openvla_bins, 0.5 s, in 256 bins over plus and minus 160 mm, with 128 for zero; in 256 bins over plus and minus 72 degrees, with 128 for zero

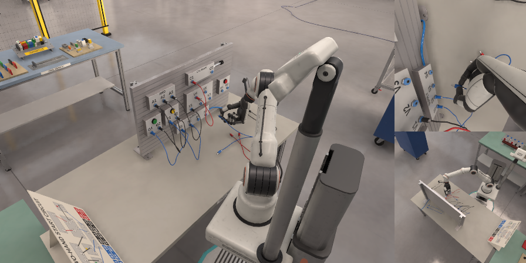R 134 -77 1637, -93 35 12, 34 65 68, 0, tips 25 52 155, 26 79 157, 9 64 89, -14 61 79, -31 59 72. Base. Camera 1093, 1 -78 -63

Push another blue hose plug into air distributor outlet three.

68 155 155 129 118 126 0 128 128 128 128 128 128 128 128 128 128 128 128 128 128 128 128 128 128
